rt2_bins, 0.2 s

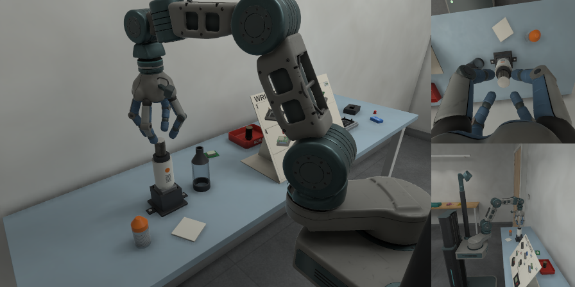R 541 283 1001, 0 0 -100, 75 66 0, 53, tips 0 -36 157, 36 0 157, 0 36 157, -36 0 158. Camera -111 568 1322, 72 -52 -46, -59 -80 -3

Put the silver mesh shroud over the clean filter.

0 122 136 135 128 128 149 171 128 128 128 128 128 128 128 128 128 128 128 128
